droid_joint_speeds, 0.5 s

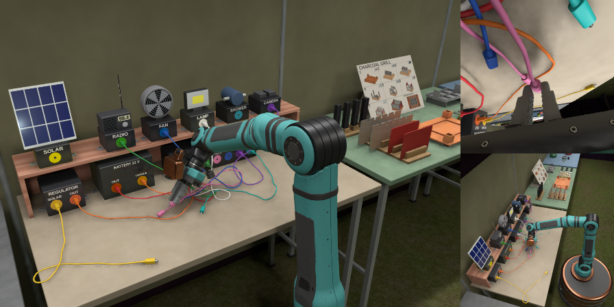R joints -16 3 112 42 80 -116, 562 294 53, -32 59 -74, -88 -48 0, 14. Base. Camera -638 446 819, 86 -25 -45, -28 -96 -1

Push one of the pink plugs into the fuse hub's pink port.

[0.29, -0.14, -0.12, 0.06, 0.03, 0.34, 1.00, 0.000, 0.000, 0.000]
